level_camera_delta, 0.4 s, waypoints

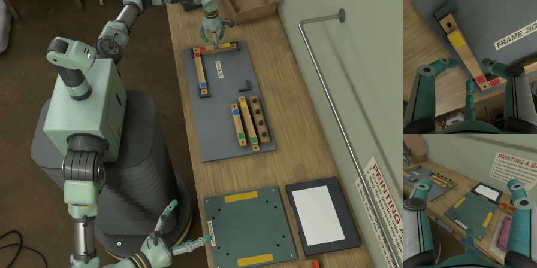R -101 1061 322, 74 25 62, 52 38 -77, 142, tips 0 -82 147, 71 41 147, -71 41 147. L -23 1287 1255, 4 100 -5, 18 -6 -98, 53, tips 0 34 147, 30 -18 147, -30 -17 147. Base. Camera 1347, -5 86 51, 100 6 0

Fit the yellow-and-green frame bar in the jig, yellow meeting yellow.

R500500500500500500500 L523469422504464460500t500500500i499500500m500500500 B500500500
